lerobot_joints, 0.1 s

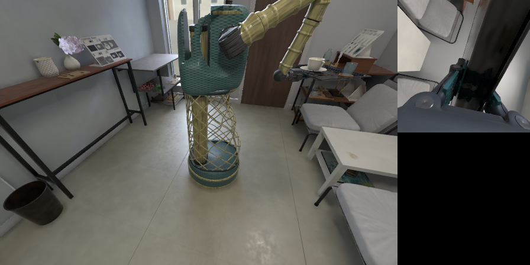R joints 123 -10 19 134 7 101 79, 660 -8 1055, 98 21 -3, 2 5 100, 7. Torso joints 739. Base. Camera -48 -1204 1409, -7 80 -60, 100 7 -3
{"j1.pos": 122.8, "j2.pos": -10.3, "j3.pos": 18.6, "j4.pos": 134.1, "j5.pos": 7.2, "j6.pos": 100.7, "j7.pos": 79.0, "grip.pos": 7, "t1.pos": 739.3, "forward.pos": 0.0, "left.pos": 0.0, "turn_left.pos": 0.0}

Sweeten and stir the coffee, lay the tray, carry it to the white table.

{"j1.pos": 121.2, "j2.pos": -10.5, "j3.pos": 18.3, "j4.pos": 133.2, "j5.pos": 6.5, "j6.pos": 105.0, "j7.pos": 80.1, "grip.pos": 0, "t1.pos": 739.8, "forward.pos": 50.1, "left.pos": 0.0, "turn_left.pos": 0.1}
